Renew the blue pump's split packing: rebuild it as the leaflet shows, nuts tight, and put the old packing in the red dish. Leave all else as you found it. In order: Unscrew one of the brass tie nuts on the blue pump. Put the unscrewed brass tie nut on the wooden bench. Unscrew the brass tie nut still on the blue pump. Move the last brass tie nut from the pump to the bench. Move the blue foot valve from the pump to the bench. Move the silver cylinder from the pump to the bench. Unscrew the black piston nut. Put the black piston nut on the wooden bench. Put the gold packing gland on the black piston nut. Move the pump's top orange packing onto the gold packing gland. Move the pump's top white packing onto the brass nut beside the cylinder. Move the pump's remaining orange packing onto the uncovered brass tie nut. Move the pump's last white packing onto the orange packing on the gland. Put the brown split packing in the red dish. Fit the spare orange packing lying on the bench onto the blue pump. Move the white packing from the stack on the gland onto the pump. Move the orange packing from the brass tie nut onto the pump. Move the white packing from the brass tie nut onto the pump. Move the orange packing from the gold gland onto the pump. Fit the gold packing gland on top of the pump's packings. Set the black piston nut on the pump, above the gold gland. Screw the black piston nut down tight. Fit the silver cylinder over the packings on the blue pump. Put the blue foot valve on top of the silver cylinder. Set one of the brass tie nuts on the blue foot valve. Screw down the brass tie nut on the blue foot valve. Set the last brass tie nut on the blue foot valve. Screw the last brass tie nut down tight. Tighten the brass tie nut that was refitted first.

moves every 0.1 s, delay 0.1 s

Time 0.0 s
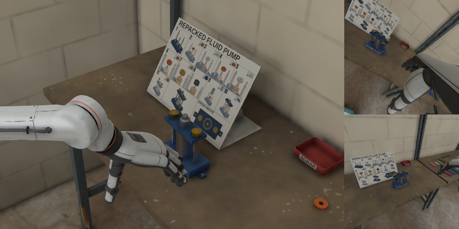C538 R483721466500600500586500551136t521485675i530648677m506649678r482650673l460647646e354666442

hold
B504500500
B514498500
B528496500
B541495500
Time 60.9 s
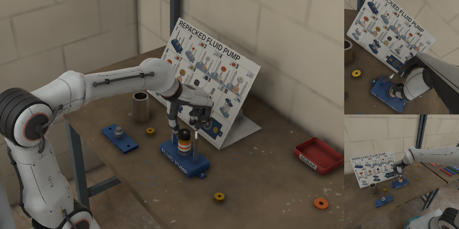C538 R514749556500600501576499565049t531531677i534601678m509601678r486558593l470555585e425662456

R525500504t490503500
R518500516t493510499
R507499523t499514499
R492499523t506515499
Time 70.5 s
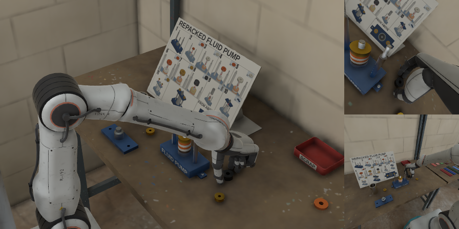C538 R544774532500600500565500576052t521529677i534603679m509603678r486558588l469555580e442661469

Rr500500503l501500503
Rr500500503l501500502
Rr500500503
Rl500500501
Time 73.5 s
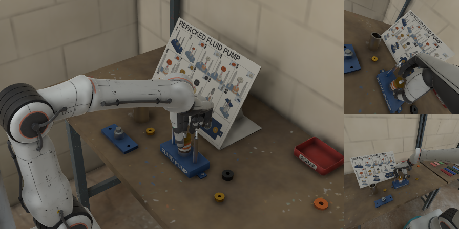C538 R512754553501600502534498594053t521529677i534603678m509603678r486557594l470555585e425661459

hold
hold
Rt500505500i500494500m500495500
Rt500506500
Rt500506500i500493500m500495500
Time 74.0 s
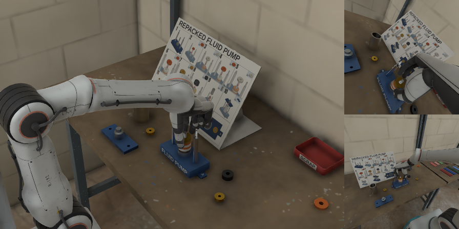C538 R512754553501600502534497594052t521530677i534603678m509603678r486557594l470555585e425661459

Rt500505500i500493500m500495500
Rt500505500i500493500m500495500
Rt500500499i500493500m500495500
Rt500499500i500493500m500495500
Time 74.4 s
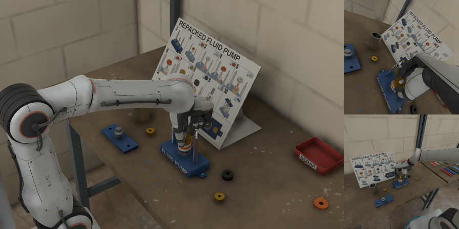C538 R512754553501600502534497594035t521537677i534592679m509595678r486557594l470555585e425661459

Ri499498499m500495500
Rm500494500
Rt500504499i499495499m500499499
Rt500510498i499492499m499498498r500500497l501500498
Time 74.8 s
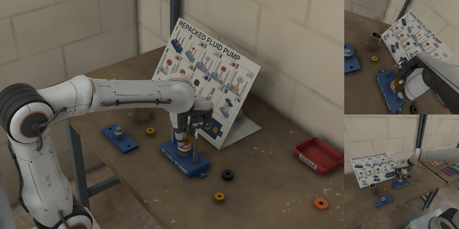C538 R512754553501600502534497594033t521535677i534589678m509590679r486557594l470555585e425661459

Rt500513497i499491498m499496497r500500496l501501496
R500495499r500500496
R500483499t501512498r500500496l501501496
R501468498t502513497i499491497m500495498r500500496l501501496
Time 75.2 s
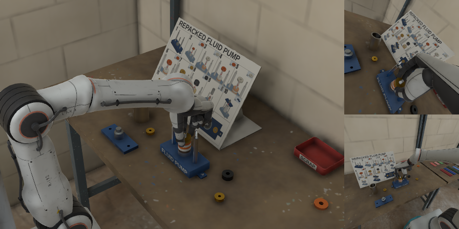C538 R512753553501600502534497594030t521537676i534587679m509590677r486557590l470556581e425661459

R502455497t502515497m500494498r500501496
R508455494500501500500t502516496i498490497r500501496l500501497
R521464487500502500500m500494498r500501496l500501497
R534477479r499501496l500501497
